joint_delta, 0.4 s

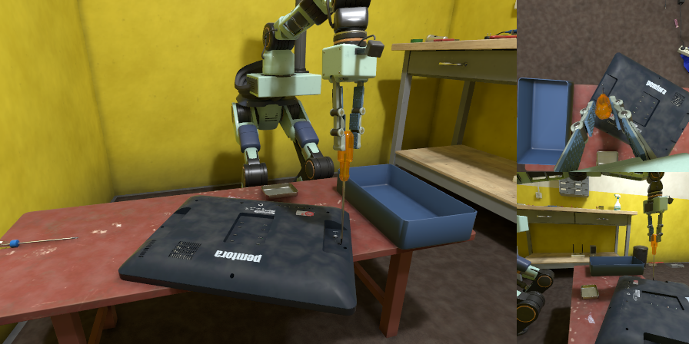R joints -6 74 -46 35 46 73 144, 765 -81 270, 15 -2 -99, 29 -95 6, 32. Torso joints 123. Camera 1342 -416 443, -91 22 -36, 24 97 -1

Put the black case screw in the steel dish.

R501501499499501501523468
